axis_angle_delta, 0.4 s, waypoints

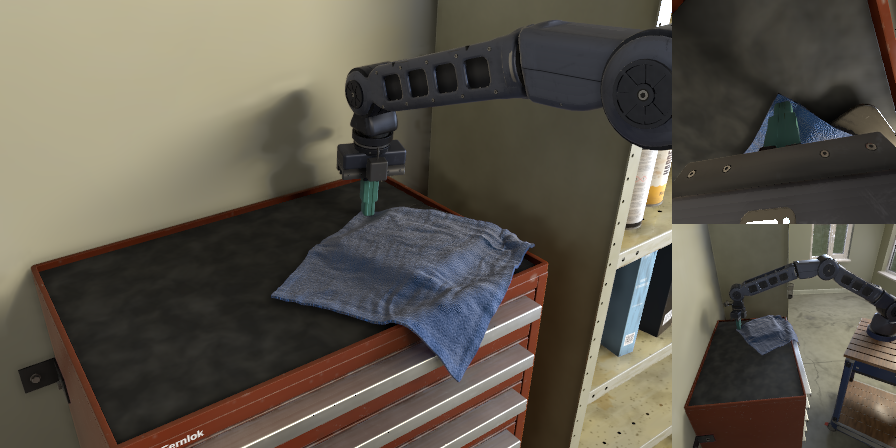R 911 526 979, 8 5 -100, 30 -95 -3, 0. Camera -139 513 1496, 88 6 -46, 6 -100 -2

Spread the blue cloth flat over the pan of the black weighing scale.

position: 2.7 -1.7 -0.6; rotation: -0.17 0.98 0.13 0.1
